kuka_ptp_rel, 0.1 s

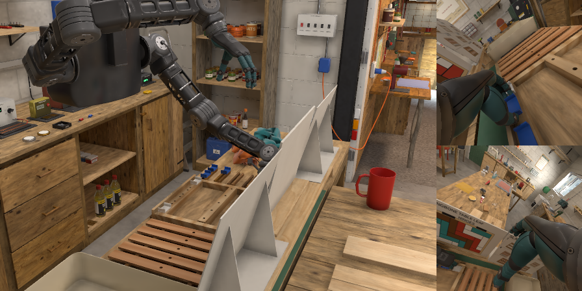R joints 121 17 -100 84 -95 77 -111, 592 9 590, 0 0 -100, 100 0 0, 96, tips 15 -12 123, 21 106 124, 4 106 125, -13 107 122. L joints 33 15 -23 52 69 -70 -84, 585 164 76, 2 -10 -99, -18 98 -10, 42, tips 15 -18 124, 24 -74 125, 6 -75 125, -10 -43 56. Torso joints 604. Base. Camera 1283 -1053 866, -54 76 -35, 81 58 2

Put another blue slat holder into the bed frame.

L: PTP_REL {A1 0.10, A2 -0.12, A3 0.01, A4 -0.46, A5 0.03, A6 0.14, A7 -0.32}
L: GRIP(27.0)
